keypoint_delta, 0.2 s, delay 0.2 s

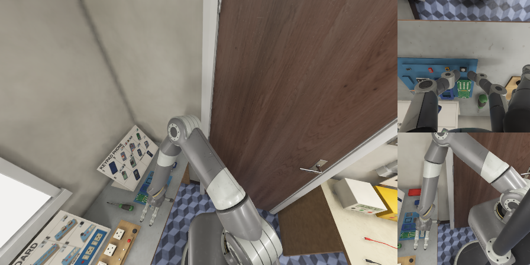R -281 954 298, -25 97 8, -29 0 -96, 15, tips 0 -20 176, 30 125 157, 0 18 178, -30 124 157. Base. Camera 1000, 0 71 70, 100 0 0

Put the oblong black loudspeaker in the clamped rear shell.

R500509500495500486504500514t500518493i500495505m500473489r500495505 B500500500
